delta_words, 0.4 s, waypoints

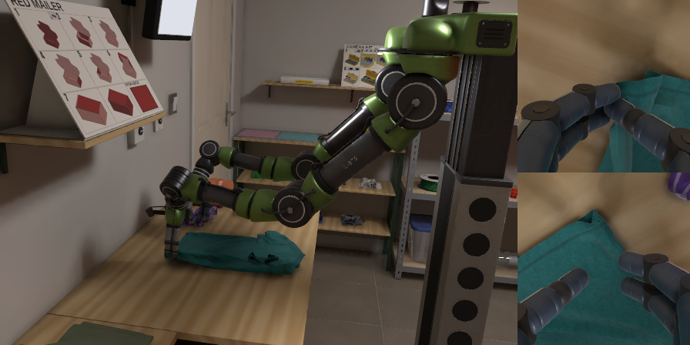R -190 606 1557, 0 100 0, 57 1 82, 24, tips 0 -21 146, 12 20 147, -12 20 147. L -234 610 1308, -9 99 -5, -8 5 100, 0, tips 0 9 143, 12 4 144, -12 -1 146. Base. Camera 678, 1 27 96, 100 -4 0

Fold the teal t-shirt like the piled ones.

R right 0 open 1t500500500i500500500m500500500 L left 1 up 14 away 42 tipnear 10 ccw 3 tipleft 7 open 1t500483492i500510494m500515492 B500500500
